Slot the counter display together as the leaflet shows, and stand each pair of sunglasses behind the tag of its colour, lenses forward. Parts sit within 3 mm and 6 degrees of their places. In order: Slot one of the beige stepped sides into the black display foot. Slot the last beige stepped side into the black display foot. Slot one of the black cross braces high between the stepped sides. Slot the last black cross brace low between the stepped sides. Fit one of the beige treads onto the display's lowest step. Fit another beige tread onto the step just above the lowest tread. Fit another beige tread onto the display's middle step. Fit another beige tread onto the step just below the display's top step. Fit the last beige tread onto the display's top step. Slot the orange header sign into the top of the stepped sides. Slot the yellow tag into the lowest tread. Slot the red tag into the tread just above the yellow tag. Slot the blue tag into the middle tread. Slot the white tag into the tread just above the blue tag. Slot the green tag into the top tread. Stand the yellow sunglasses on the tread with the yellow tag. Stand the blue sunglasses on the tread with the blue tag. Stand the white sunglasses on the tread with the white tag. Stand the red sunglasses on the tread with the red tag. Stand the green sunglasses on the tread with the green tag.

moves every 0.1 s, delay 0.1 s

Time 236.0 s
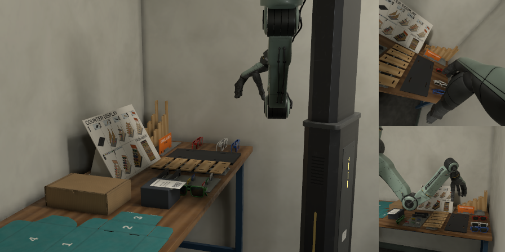C513 R569590811500600500418500557115t519487648i527625649m505626650r484626645e586589735

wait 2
Ri501500500m501500500r500488501
Ri502500500m502500500r500451492
Ri503500500m502500500r502430465
Rm502500500r503440438
Rr504471444
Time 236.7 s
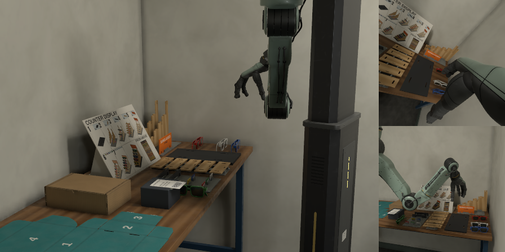C513 R569590811500600500418500557115t519487648i530625649m507626650r484563625e586589735

Rr501494469
hold
Ri500499500r500500498
R491498503502499499500t500504501i500494501m500496500
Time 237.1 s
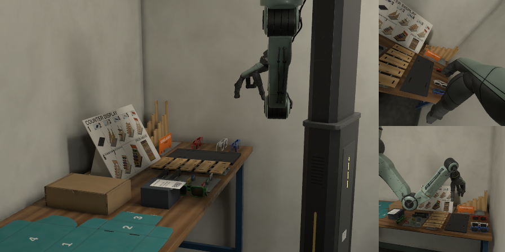C513 R569590811500600500418500557115t519487647i530625649m508626650r487548581e586589735

R478495509505498497500t500507501i500491501m500493500
R466492514508497495500t500510501i500489500m500490500
R458491518510496495500t500510500i500489500m500489500
R455490519511495495500t500510500i500490500m500489500
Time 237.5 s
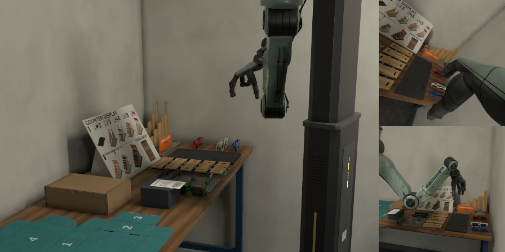C513 R558587816505599509416500554100t520496649i530613650m508617650r487548580e579588737

R454490519511495495500t500511500i501490500m500489500
R455491520511496495500t500511500i500489500m500489500
R456492521512496495500t500511500i500489500m500489500
R455492521513495495500t500511500i500489500m500489500
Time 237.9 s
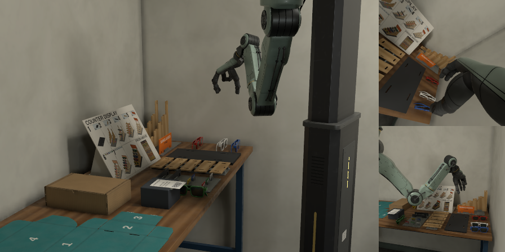C513 R538583826512596525412498548073t520509649i531600650m508603650r487548580e568586740

R455494521512495495500t500510500i500489500m500489500
R457494523512495496500t500510500i500489500m500489500
R458494524513495496500t500509500i500489500m500489500
R458496524514495496500t500509500i500489500m500489500
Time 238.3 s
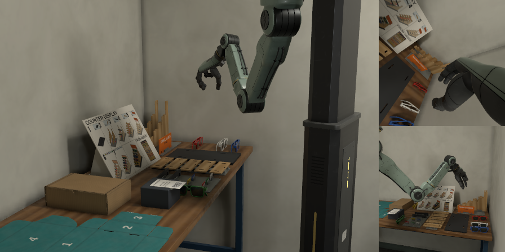C513 R519580837517589543409497541047t520521649i531586650m508589650r487548580e557582741

R458497525514495496500t500510500i500494500m500489500
R460500527515494496500t500510500i500495500m500495500
R463502528516494496500t500505500i500499500
R471504523514494497500t501508498i499493498m500495498r500500498
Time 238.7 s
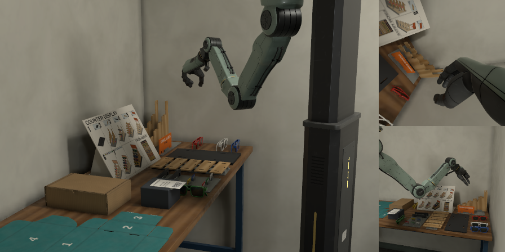C513 R501578849518577561406496533026t520533649i531577650m508578650r487548580e549579742

R482504515511495498500t500501500i500499500m500498500r500500499
R492502507508497499500t500501500i500499500m500499500
R498501502t500509498i500497499m500497499r500500499
Rt499500500i500501500m501500500r500500501
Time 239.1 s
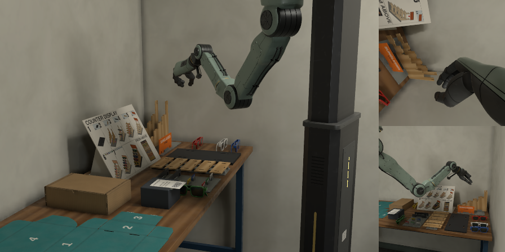C513 R493579855517567572404495527021t520536648i530575650m508576650r487548579e547580741

Rt500502500i500499500m500499500
Rt499496501i501503501m500502501
Rt500498501
hold
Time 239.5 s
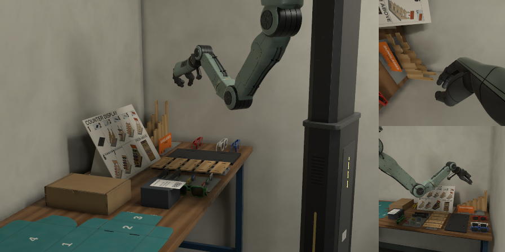C513 R494579855517567573404495527019t519537649i531575650m508576650r487548580e548580741

R499500499i500501500
R498500499 B500500499
B500500498
R499500500 B500500497
R499500499 B500500496
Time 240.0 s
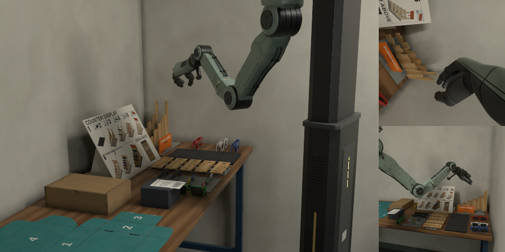C513 R493579855517567573404495527020t519536649i531576650m508576650r487548580e548580741

R498500498500499500500 B500500495
R496500497 B500500495
R494500497500499500500 B500500494
R493500497 B500500493
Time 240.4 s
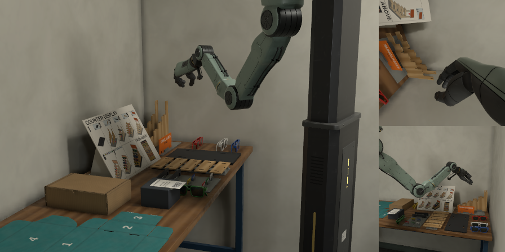C513 R495579856517567573404495527020t519536649i531576650m508576650r487548580e548580741

R493499497500499500500 B500500493
R492499495 B500500492
R491500494500498500500 B500500491
R491501495 B500500491
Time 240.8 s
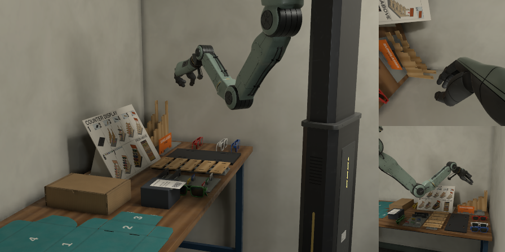C513 R496579856518567572404495528020t519536649i531576650m508576650r487548580e549580742

R489500494500498500500 B500500490
R488500493500498500500 B500500489
R488500494500498500500 B500500489
R487500493500498500500 B500500488
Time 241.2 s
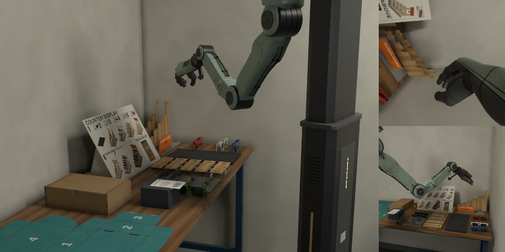C513 R497579857518567572404495528020t519536649i531576650m508576650r487548580e549580742

R485499492500498500500 B500500487
R485500492500498500500 B500500487
R485500492500497501500 B500500486
R483500491500497501500 B500500485
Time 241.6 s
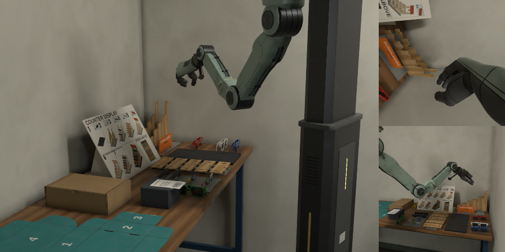C513 R498579857519567572404495529020t519536649i531576650m508576650r487548580e550580742

R483499491500497500500 B500500485
R482499490500497500500 B500500485
R481500489500497500500 B500500484
R481500489500497500500 B500500483
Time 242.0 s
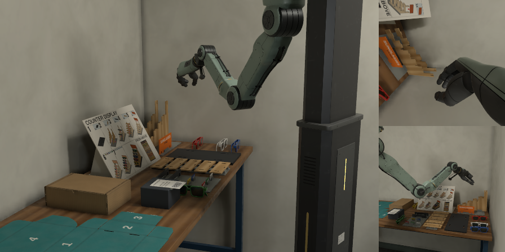C513 R498579858518567572405495529020t519536649i531576650m508576650r487548580e551581743

R480500490500497500500 B500500482
R479500489500497500500 B500500482
R478500489500496500500 B500500481
R477500488500496500500 B500500481
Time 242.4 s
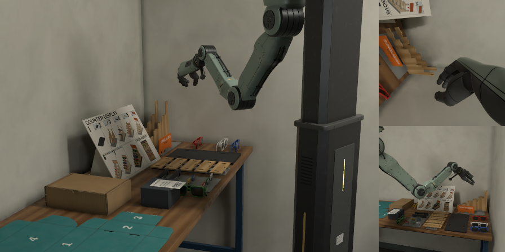C513 R500579858519566572405495530020t519536649i531576650m508576650r487548580e552581743

R477499488500497500500 B500500480
R476499487500496500500 B500500480
R476500487500496500500 B500500480
R475501486500496500500 B500500479
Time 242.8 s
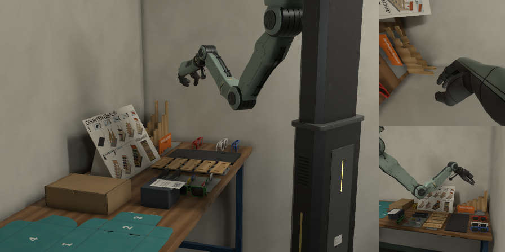C513 R501579859519566572405495530020t519536649i531576650m508576650r487548580e552581744

R474500486500496500500 B500500478
R474500486500496501500 B500500478
R473500486499496501500 B500500478
R472500486499495500500 B500500478
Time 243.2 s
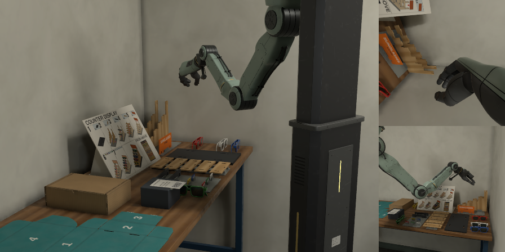C513 R501579859520566572405494531020t519536649i531576650m508576650r487548580e553581744

R472500486500495500500 B500500478
R472500485500496500500 B500500477
R472500485500496500500 B500500476
R472500485500495500500 B500500476
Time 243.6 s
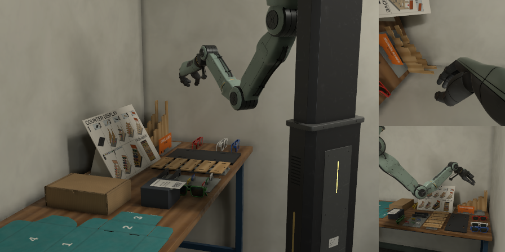C513 R502579859520567572405495532020t519536649i531576650m508576650r487548580e554581745

R471500485500495500500 B500500477
R469500485500495500500 B500500477
R469500485500495500500 B500500476
R470500484500495500500 B500500475
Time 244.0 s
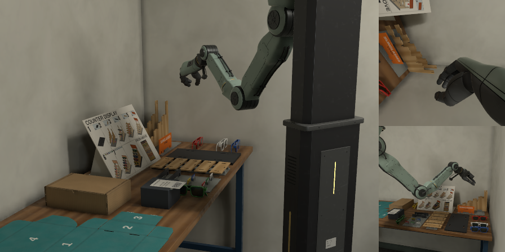C513 R502579860520567572405495531020t519536649i531576650m508576650r487548580e555581745

R471500484500495501500 B500500475
R471500485500495501500 B500500475
R469500484500495500500 B500500475
R468500484500495500500 B500500475
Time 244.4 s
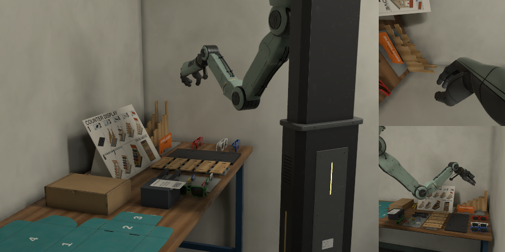C513 R503579860520566572405495532020t519536649i531576650m508576650r487548580e556581746

R468500484500495500500 B500500475
R468500484500495500500 B500500475
R468500484500495500500 B500500475
R469499484500495500500 B500500475
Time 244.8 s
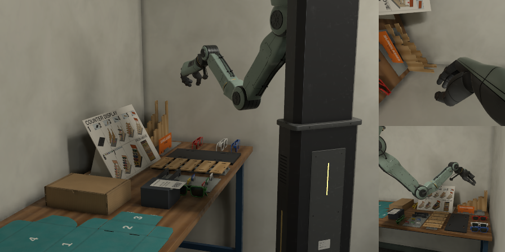C513 R503579860521566572405495532020t519536649i531576650m508576650r487548580e557581746

R469499483500495500500 B500500475
R468500483499495501500 B500500476
R468500484499495501500 B500500476
R469500485500495500500 B500500475
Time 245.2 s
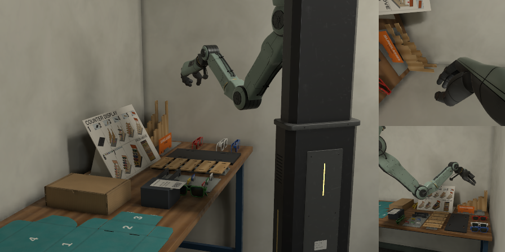C513 R504579860520567571405495532020t519536649i531576650m508576650r487548580e558581747

R469500485500495500500 B500500475
R470500484500495500500 B500500475
R469499484500495500500 B500500476
R468500484500495500500 B500500476
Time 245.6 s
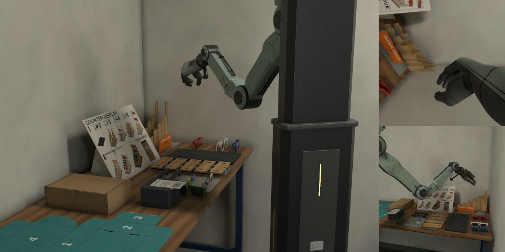C513 R504579861521567572405495532020t519536649i531576650m508576650r487548580e558581747

R469500484500495500500 B500500476
R470500485500495500500 B500500476
R470500485500495501500 B500500477
R470500485500495501500 B500500477
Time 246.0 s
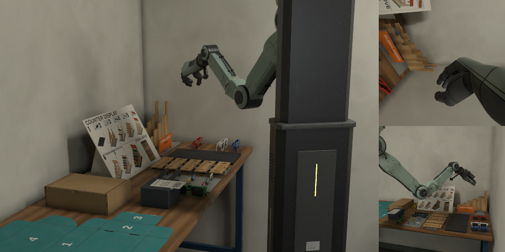C513 R504579861521566572405495532020t519536649i531576650m508576650r487548580e559580747

R470500485500495500500 B500500477
R470500485500495500500 B500500478
R471500485500496500500 B500500478
R472500485500496500500 B500500478
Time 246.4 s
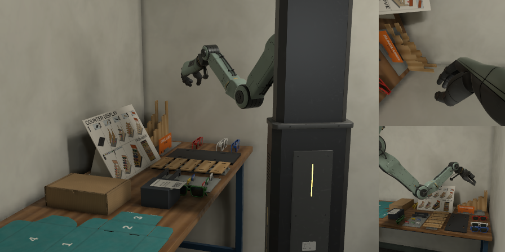C513 R504579860521566572405495532020t519536649i531576650m508576650r487548580e560580747

R473500486500495500500 B500500478
R473500486500495500500 B500500479
R473500486500496501500 B500500480
R473500487500496501500 B500500480
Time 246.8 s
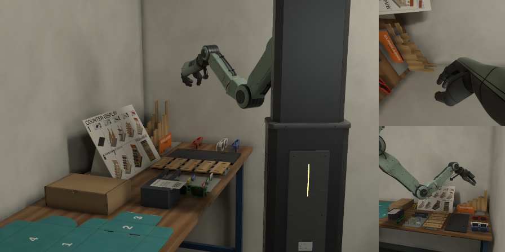C513 R504579860521566572405495532020t519536649i531576650m508576650r487548580e560580747

R474500487500496500500 B500500480
R474499487500496500500 B500500480
R475500487500496500500 B500500481
R476500488500496500500 B500500482
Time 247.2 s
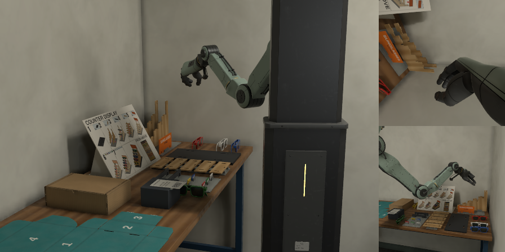C513 R504579860521566572405495532020t519536649i531576650m508576650r487548580e561579747

R476500488499496500500 B500500483
R476500488499496500500 B500500483
R477500488500496500500 B500500483
R479499489500496501500 B500500484
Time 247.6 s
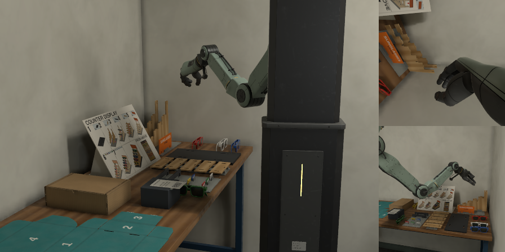C513 R503580860521567572405495532020t519536649i531576650m508576650r487548580e561579747

R480499489500497501500 B500500485
R480500490500497500500 B500500485
R480500490500497500500 B500500485
R481500490500497500500 B500500486
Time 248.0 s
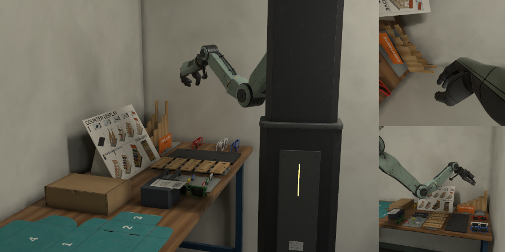C513 R503579860520567572405495532020t519536649i531576650m508576650r487548580e561578747

R482500491500497500500 B500500487
R482500491500497500500 B500500488
R483500491500497500500 B500500489
R484500492500497500500 B500500489
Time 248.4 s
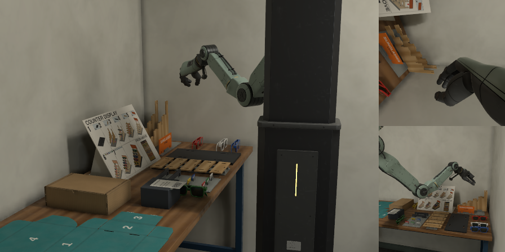C513 R502579859520567572405495531020t519536649i531576650m508576650r487548580e561578747

R485500493 B500500489
R487500493500498500500 B500500490
R488500493500498500500 B500500491
R488500493500498500500 B500500492
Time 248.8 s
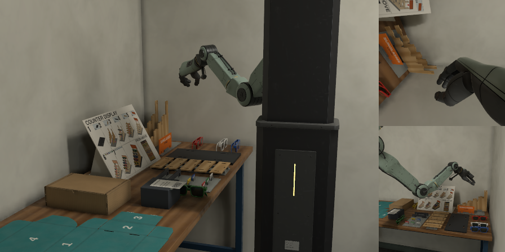C513 R501579859520567572405495531020t519536649i531576650m508576650r487548580e562578747

R488500494500498500500 B500500493
R489499495500498500500 B500500494
R490499495 B500500494
R492500496500499501500 B500500494
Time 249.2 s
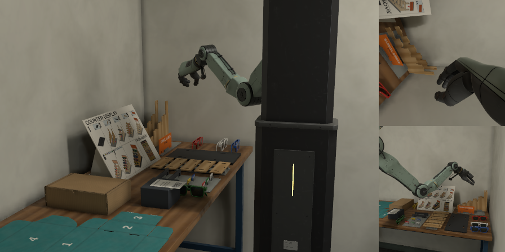C513 R500579859520567572405495530020t519536649i531576650m508576650r487548580e561577747

R494500497500498500500 B500500495
R494500496 B500500496
R493499496500499500500 B500500497
R495500497
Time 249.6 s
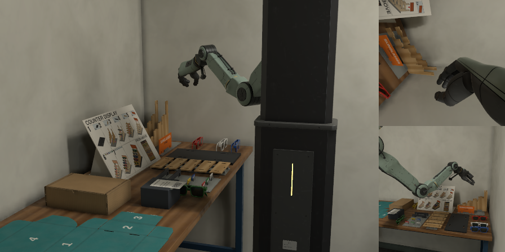C513 R500579858519567572405495530020t519536649i531576650m508576650r487548580e561577747

R496500498 B500500499
R496500498500499500500
R486499492500497500500
R481500489500497500500 B501500500
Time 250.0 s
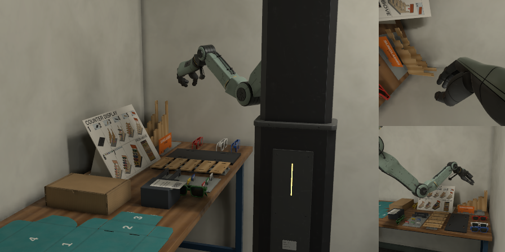C513 R498579857518567572404495529020t519536649i531576650m508576650r487548580e560577746

R488500492 B502500500
R497500496 B503500500
R500500497 B504500500
R500500496 B505500500
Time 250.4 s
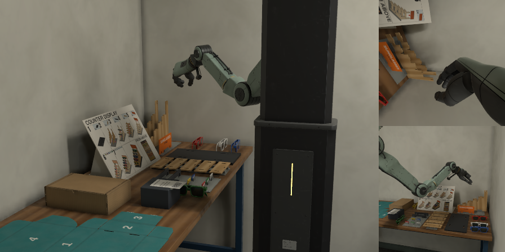C513 R493579855517567573404495527020t519536649i531576650m508576650r487548580e559577746

R498500494 B506500500
R497500493 B507500500
R497500493 B508500501
R498500492 B508500501
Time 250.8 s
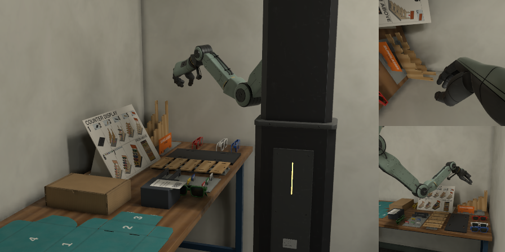C513 R493579855517567573404495527020t519536649i531576650m508576650r487548580e560578747

R498500491 B509500500
R497500490 B510500500
R497500490 B511500500
R497500490 B512500500
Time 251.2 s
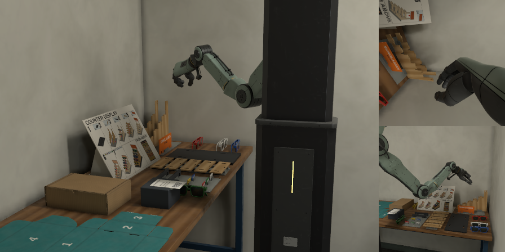C513 R493579855517567573404495527020t519536649i531576650m508576650r487548580e561580748

R496500489 B513500500
R496500488 B513500500
R496500487 B513500500
R496500486 B514500500
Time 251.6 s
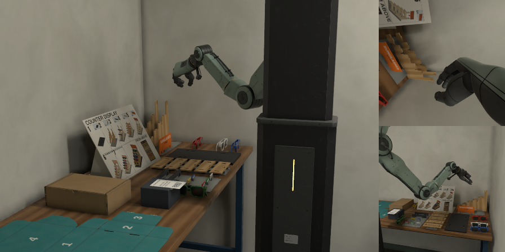C513 R493579855517567573404495527020t519536649i531576650m508576650r487548580e562581751

R496500486 B515500500
R495500486 B515500500
R495500486 B515500500
R495499485 B516500500
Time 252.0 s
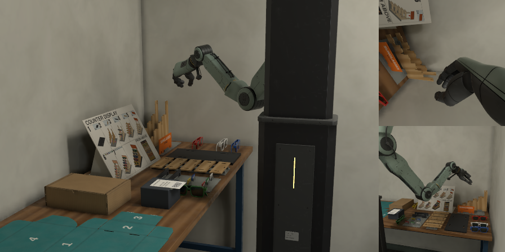C513 R493579855517567573404495527020t519536649i531576650m508576650r487548580e564584754

R495500484 B517500500
R495500484 B517500501
R496501485 B516500501
R495500484 B516500500
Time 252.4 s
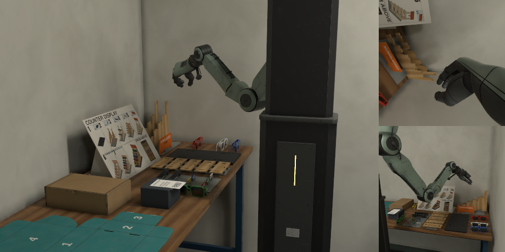C513 R493579855517567573404495527020t519536649i531576650m508576650r487548580e565585757

R495499483 B517500500
R495500484 B517500500
R495500485 B517500500
R495500485 B517500500
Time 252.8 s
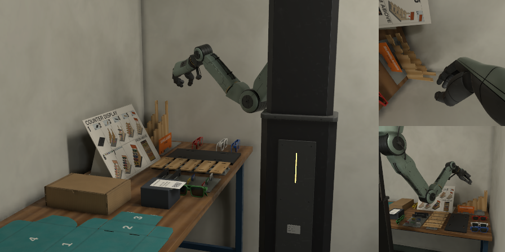C513 R493579854517567573404495527020t519536649i531576650m508576650r487548580e567587760

R494500484 B517500500
R495500484 B516500500
R496500484500500500500 B516500500
R495500485 B516500501
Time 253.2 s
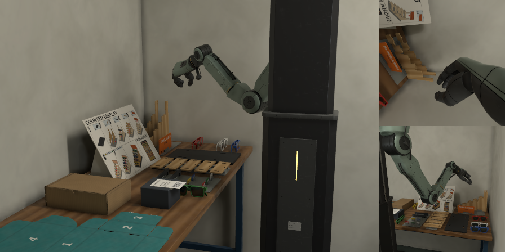C513 R493579855517567573404495527020t519536649i531576650m508576650r487548580e569588764

R495500486 B516500501
R495500486 B515500500
R496500486 B515500500
R496499486 B514500500
